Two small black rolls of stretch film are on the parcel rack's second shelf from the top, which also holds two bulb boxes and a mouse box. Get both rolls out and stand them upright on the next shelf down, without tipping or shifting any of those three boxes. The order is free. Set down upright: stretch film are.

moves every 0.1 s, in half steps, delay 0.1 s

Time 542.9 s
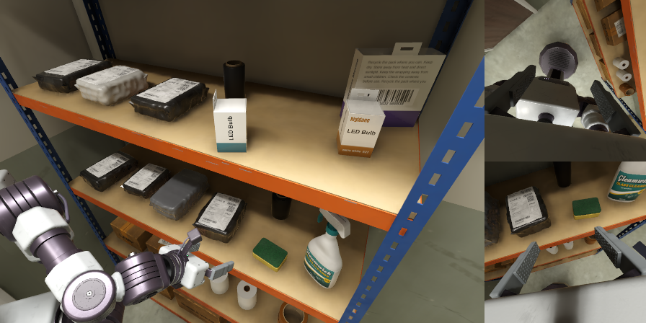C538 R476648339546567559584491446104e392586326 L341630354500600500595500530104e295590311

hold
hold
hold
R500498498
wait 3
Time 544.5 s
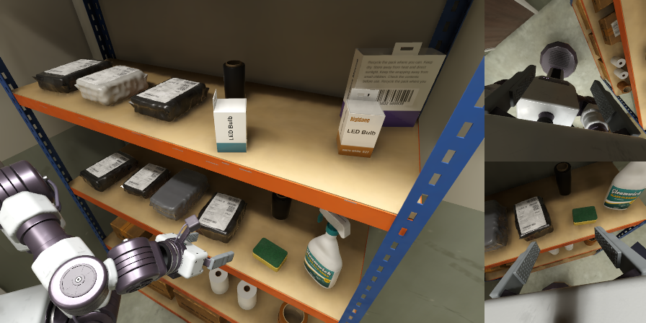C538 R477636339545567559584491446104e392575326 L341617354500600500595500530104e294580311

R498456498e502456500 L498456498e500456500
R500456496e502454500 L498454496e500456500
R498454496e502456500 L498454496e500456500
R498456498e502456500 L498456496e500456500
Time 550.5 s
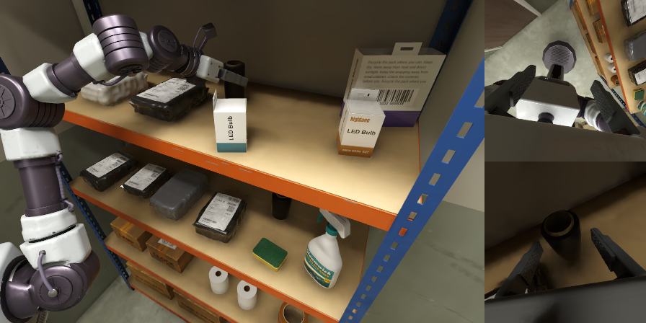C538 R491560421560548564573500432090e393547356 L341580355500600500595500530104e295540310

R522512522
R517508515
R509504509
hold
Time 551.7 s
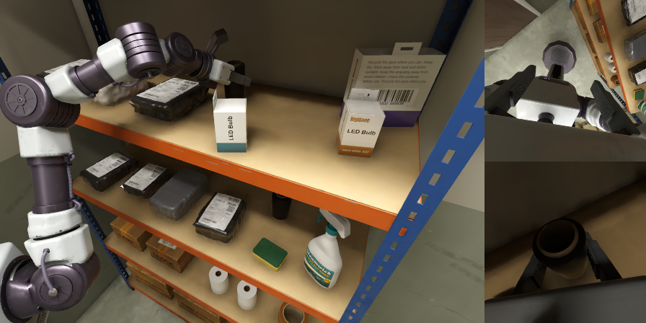C538 R496563426560547564573500431058e398549360 L341580354500600500595500530104e295540310

R498498496500500500490
R498496496500500500490
R497482494500500500490
R495468492
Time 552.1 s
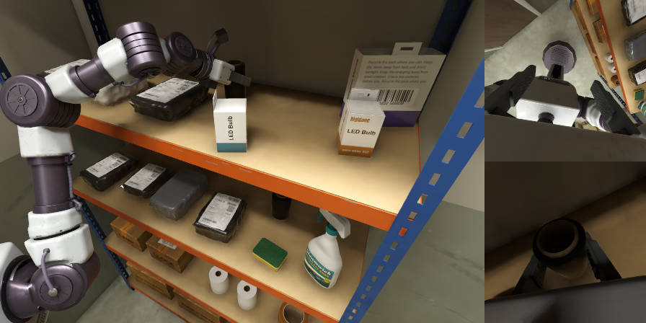C538 R496563426560548564573500431057e398549360 L341580354500600500595500530104e295540310

R489464485
R486472481
R487482487
R493492493
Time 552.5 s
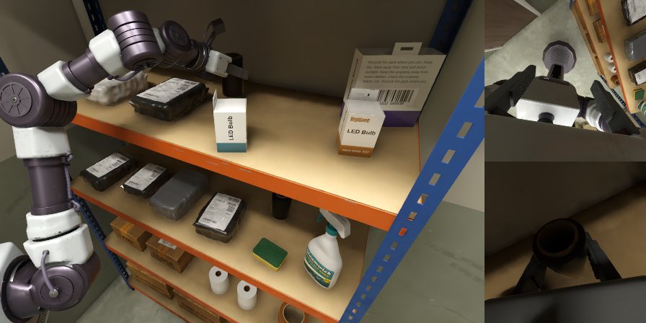C538 R494557424560547564573500431057e398547357 L341580354500600500595500530104e295540310

hold
hold
hold
R494482479502502500500
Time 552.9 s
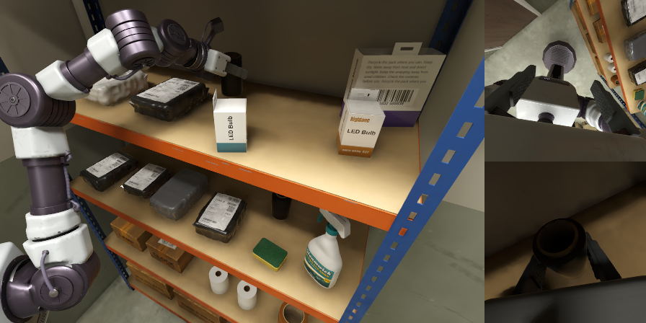C538 R494557424560548564573500431057e398547357 L341580355500600500595500530104e295540310

R487462459502504500500
R481440436502508498500
R479428422500510498500
R477424412500512498500
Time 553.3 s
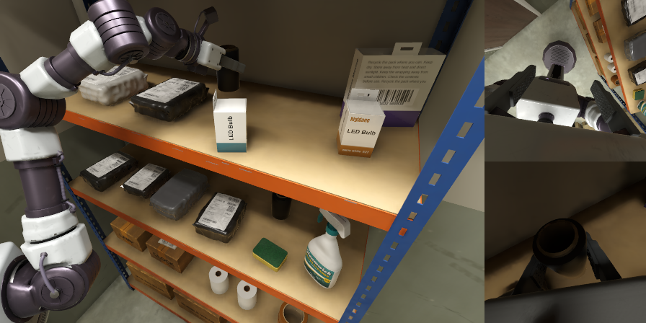C538 R492549415563546562570500428057e396545353 L341580354500600500595500530104e295540310

R480426410502512498500
R480428406502514496500
R482434402503516494500
R485440394503518494500
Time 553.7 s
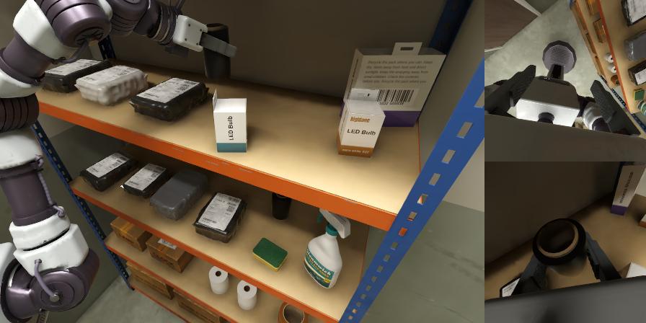C538 R488534397570544556563500422057e392541342 L341580354500600500595500530104e295540310

R489450389503518494500
R496462381500520496500
R500476378498524496500e479500486
R505492376498526498500e480504498
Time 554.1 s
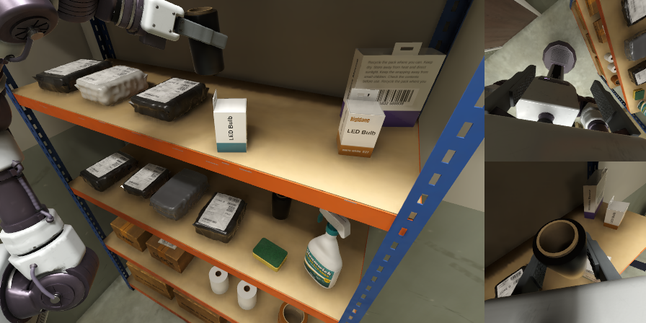C538 R487525374578541547552499415057e387539334 L341580354500600500595500530104e295540310

R506506378498526500500e485506509
R506524382498524504500e491506515
R505540388497522506500
R505554398499520508500
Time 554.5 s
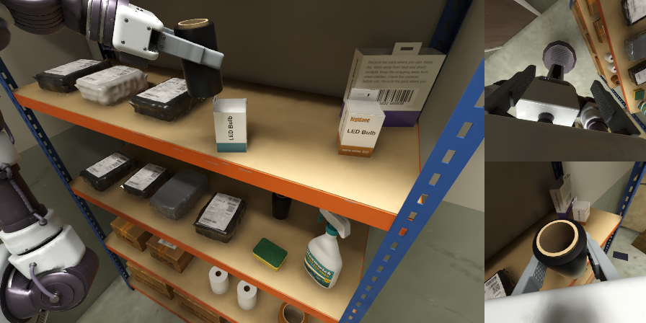C538 R488528350585542532536498407057e384540334 L341580354500600500595500530104e295540310

R502560410499518510500
R500554430499514508500
R498538454499508506500
R498520476500504504500
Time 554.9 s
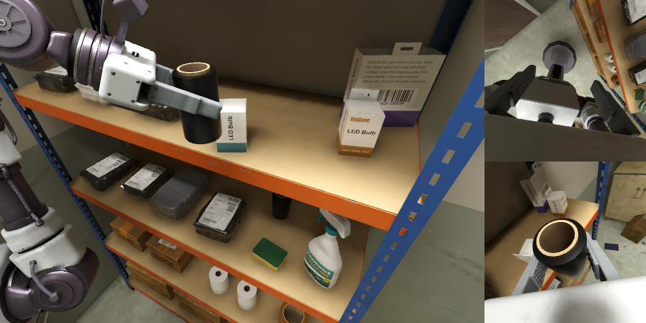C538 R489539333586546523526499403057e382541337 L341580354500600500595500530104e295540310

hold
hold
R498498498
hold
R498502498 L498502496
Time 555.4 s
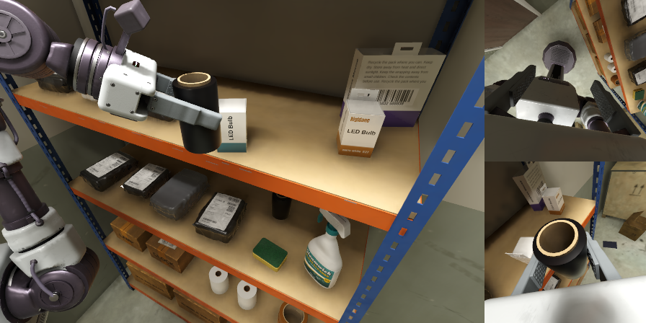C538 R489541332585548522525499403057e382541337 L341580354500600500595500530104e295540310

R498508496e500512504 L498508496e500510502
R498518496e500524502 L498520498e500524502
R498530496e498536500 L498532498e498536504
R498540498e498542504 L498542498e500542502
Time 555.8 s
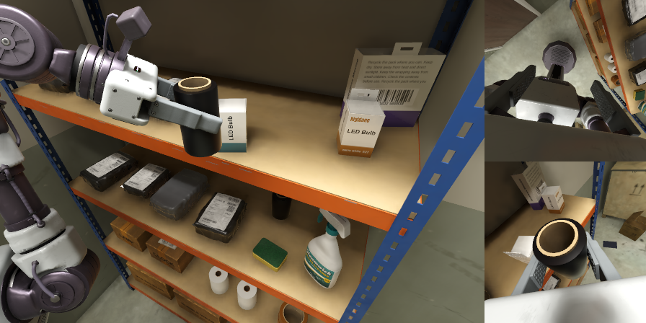C538 R489543332585548522525499403057e382543338 L341582354500600500595500530104e295542310

R498550498e497546508 L498550496e504542500
R498552496e497548510 L498552496e506542499
R499546494e497546506 L498548496e502544500
R498540496e498544502 L498542496e500544502
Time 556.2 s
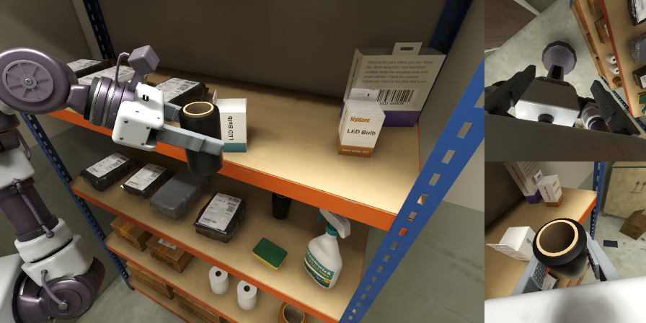C538 R489553332585548522525499403057e381552339 L341592354500600500595500530104e296551310

R498536496e498542500 L498538496e498544502
R496538496e498544500 L498540498e500544502
R496542496e498546502 L498544498e500544502
R498544498e498546504 L498546498e502544502
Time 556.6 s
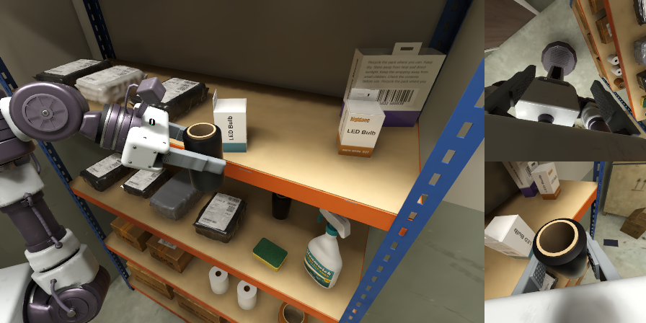C538 R489562332585548522525499403057e381561339 L341601354500600500595500530104e296559310

R498540498e498544502 L498540496e500544502
R498540496e498544502 L498540496e500544502
R498536496e498542500 L498538496e498544502
R498538496e500544500 L498540496e500544502
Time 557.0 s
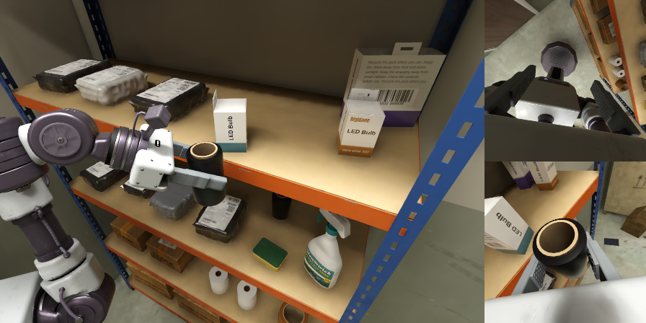C538 R489571332585548522525499403057e381570339 L341610354500600500595500530104e296568310

R498542496e498544502 L498542498e500544502
R498542496e498544502 L498542498e500544502
R498540498e498544502 L500542498e500544502
R498540498e500544502 L500542496e500544502
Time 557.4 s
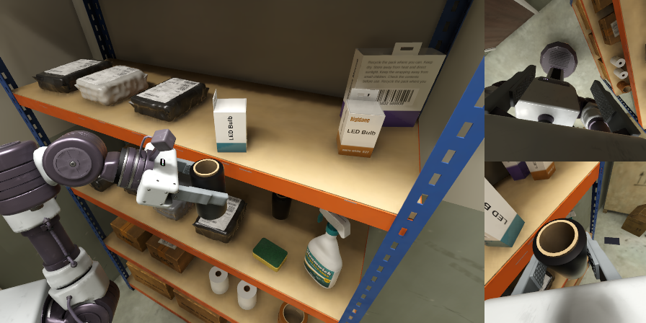C538 R489580332585548522525500403057e381579339 L341619354500600500595500530104e296577310

R498542496e500544502 L498542496e500544502
R498536496e500542500 L498538498e498544502
R498528496e501542494 L498530498e494546503
R498516498e501528494 L498516498e494532503
